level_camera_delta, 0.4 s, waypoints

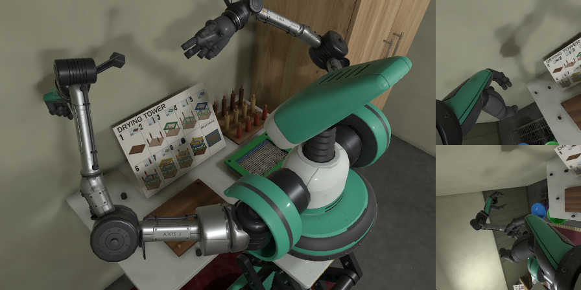R -46 451 789, -27 -30 -92, -69 72 -2, 36, tips 15 21 124, 24 72 125, 6 72 125, -10 40 67, -22 39 59. L -324 591 662, 0 100 -1, 70 0 -71, 48, tips 15 -16 124, 24 -78 125, 7 -78 125, -10 -40 66, -22 -39 60. Base. Camera 1139, 1 71 70, 100 -2 0

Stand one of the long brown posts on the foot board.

R476429618364509462499t500500500i500500500m500499500r500500500l500500501 L500500500500500500501t500500500i500500500m500500500r500500500l500500500 B500500500
